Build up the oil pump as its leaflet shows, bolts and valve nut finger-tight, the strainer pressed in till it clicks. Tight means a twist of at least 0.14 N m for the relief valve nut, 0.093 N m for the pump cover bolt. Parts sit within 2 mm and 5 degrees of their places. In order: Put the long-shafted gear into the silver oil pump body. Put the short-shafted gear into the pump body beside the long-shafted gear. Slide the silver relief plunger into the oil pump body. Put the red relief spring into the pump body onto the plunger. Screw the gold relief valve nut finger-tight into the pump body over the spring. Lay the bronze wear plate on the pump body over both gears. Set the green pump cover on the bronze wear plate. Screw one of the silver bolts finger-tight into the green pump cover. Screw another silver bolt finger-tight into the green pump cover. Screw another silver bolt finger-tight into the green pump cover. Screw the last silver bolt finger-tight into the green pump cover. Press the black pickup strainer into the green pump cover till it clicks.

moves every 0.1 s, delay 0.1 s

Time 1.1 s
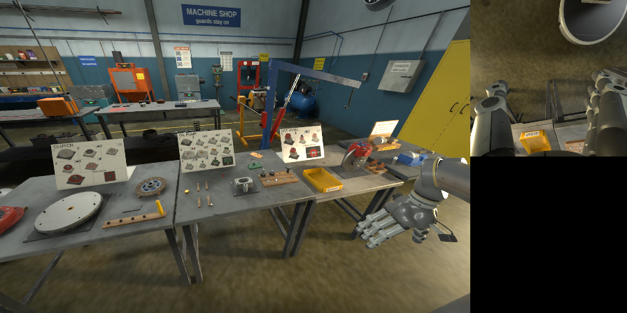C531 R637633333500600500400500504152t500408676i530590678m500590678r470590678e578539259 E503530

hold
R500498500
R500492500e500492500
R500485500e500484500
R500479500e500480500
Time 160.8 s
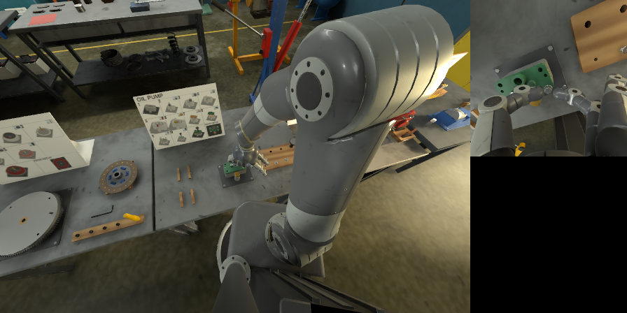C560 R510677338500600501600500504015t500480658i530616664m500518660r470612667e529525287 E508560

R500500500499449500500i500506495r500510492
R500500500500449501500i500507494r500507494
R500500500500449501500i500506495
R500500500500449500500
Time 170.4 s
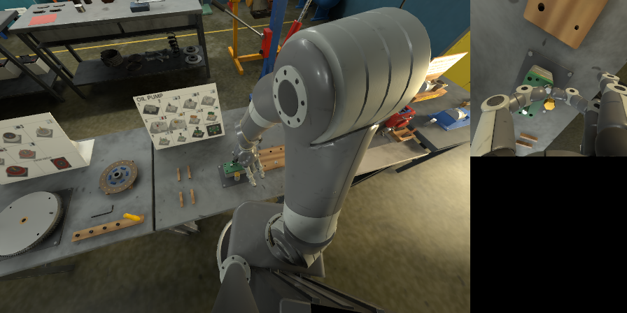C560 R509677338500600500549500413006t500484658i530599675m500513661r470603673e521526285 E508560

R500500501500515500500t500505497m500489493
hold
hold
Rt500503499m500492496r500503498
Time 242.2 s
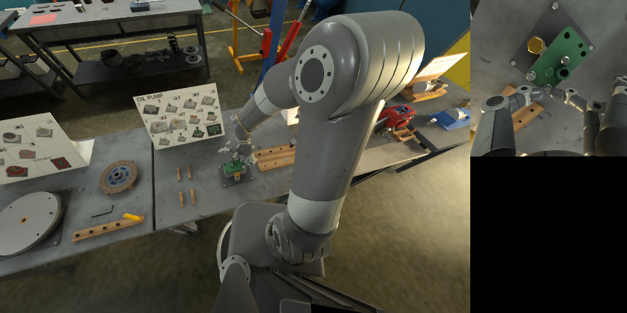C560 R506678348500600500432500573006t500483658i530617663m500512660r470614665e531528296 E508560

R500500499500554500500i500492506r500492505
R500500499500554500500i500492505r500493505
R500500499500554500500i500492505
R499501499500553500500i500493504r500495503
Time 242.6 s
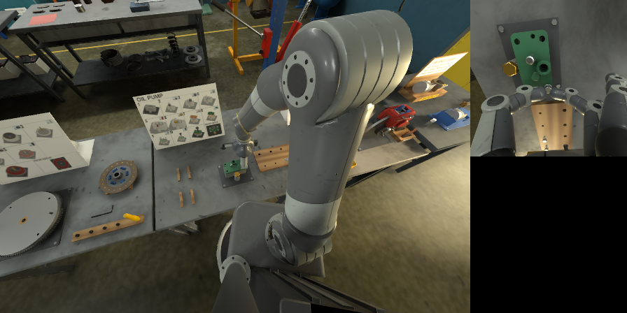C560 R507678348500600500509500600005t500484658i530607670m500512661r470607671e527528294 E508560

R499501499500553499500i500492504r500501500
R499500499500554499500
R499500499500553500500i500494503r500500499
R499501499500553500500i500494503m500475483r500497501
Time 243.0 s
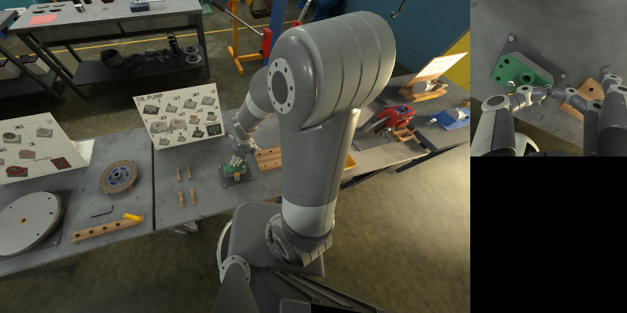C560 R507678348500600500580500560005t500484658i530600674m500513661r470606671e522528292 E508560

R499501500500553500500r500496502
R499501500500553499500r500494503
R499501500500553499500r500493503
R499501500500552500500e483503493
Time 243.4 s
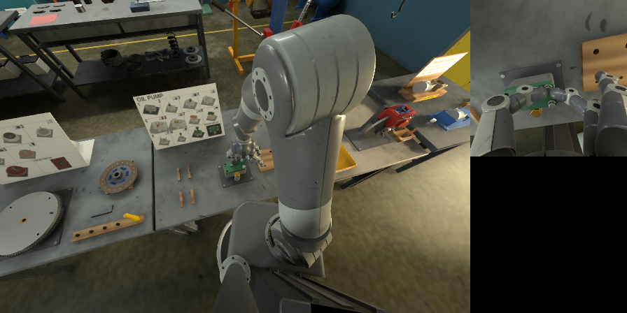C560 R507678348500600500598500482005t500484658i530595676m500513661r470599674e516529290 E508560

R499501500500542500500r500495502
R499501500500532500500
R499501500500528500500
R499501500500526499500
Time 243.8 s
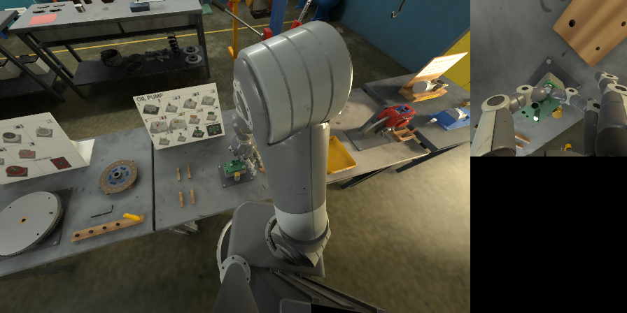C560 R507678347499600500573500432005t500484658i530595676m500513661r470595676e511530288 E508560

R499500500500526499500
R499500500500527500500
R499501500500527501500
R499501500500525500500
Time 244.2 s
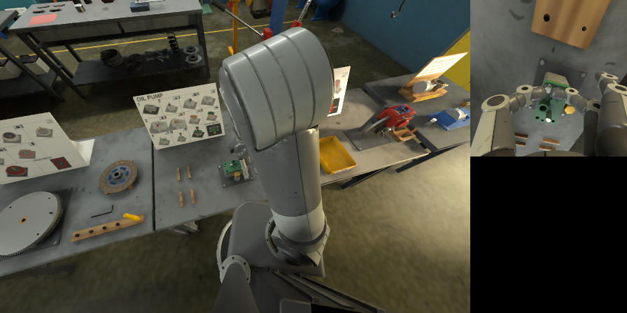C560 R507678347500600500540500409006t500484659i530595676m500513661r470595676e508530287 E508560

R499501500500516500500
hold
hold
Rt500512492m500480487
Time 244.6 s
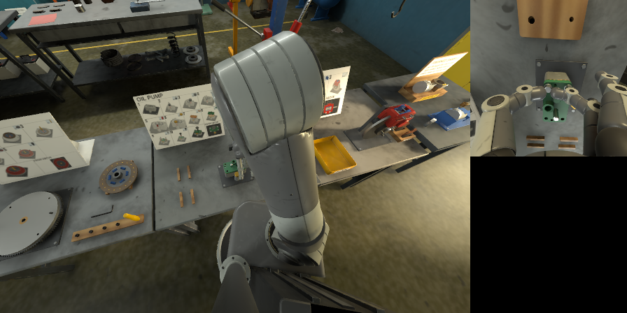C560 R506678347500600500527501404006t500484659i530595676m500513661r470595676e506531286 E508560

Rt500504497m500493496
Rt500499500m500501500
Rt500498500m500502500
Rt500496500m500504500
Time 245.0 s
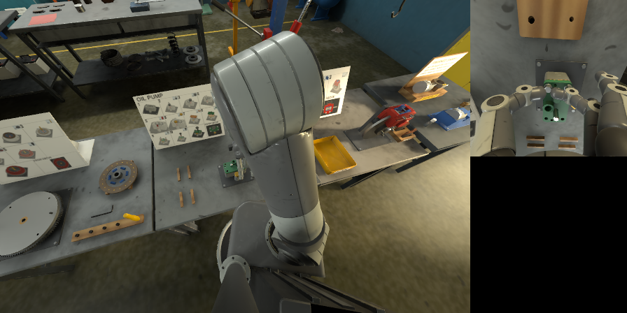C560 R506678347500600500527500404007t500483659i530595676m500514661r470595676e506531286 E508560

Rt500495500m500505500
Rt500497500i500514492r500514493
Rt500499499i500519489m500502499r500520489
Ri500520488m500500499r500522486
